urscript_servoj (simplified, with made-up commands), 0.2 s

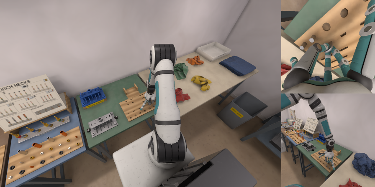R joints 26 51 107 0 22 -26, 494 -215 839, 0 0 -100, 100 1 0, 2, tips 0 -7 147, 113 -36 129, 7 8 150, -7 8 150, -109 -35 133. Torso joints 793. Base. Camera 9 149 1733, 54 -30 -79, -48 -88 0
servoj([0.4588, 0.8893, 1.8759, -0.0068, 0.3773, -0.4602])
rq_move(251)
set_thumb([0.000, -0.007, 0.147])
set_index([0.113, -0.036, 0.129])
set_middle([0.007, 0.008, 0.150])
set_ring([-0.007, 0.008, 0.150])
set_little([-0.109, -0.035, 0.133])
set_torso([0.793])
set_base([0.000, 0.000, 0.0000])

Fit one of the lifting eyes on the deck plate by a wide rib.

servoj([0.4583, 0.8659, 1.8872, -0.0065, 0.3898, -0.4599])
rq_move(255)
set_thumb([0.000, 0.006, 0.137])
set_index([0.109, -0.035, 0.133])
set_middle([-0.003, -0.004, 0.138])
set_ring([0.003, -0.004, 0.138])
set_little([-0.110, -0.036, 0.132])
set_base([0.000, 0.000, -0.0001])
